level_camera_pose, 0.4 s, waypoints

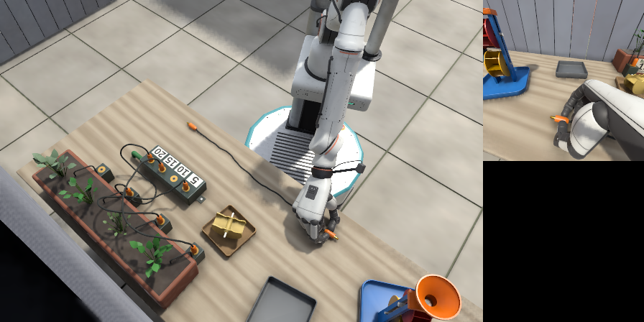R 285 1085 442, 39 85 -36, -67 -1 -74, 0, tips 25 49 154, 27 79 156, 9 61 101, -14 57 90, -30 56 81. Base. Camera 1086, 1 83 55, 100 -1 0
R571771360539585464433499426000t500500500i500500500m500500500r500500500l500500500 B500500500

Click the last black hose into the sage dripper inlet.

R571766360539585464433499426000t500507498i500494497m500500493r500501494l500502495
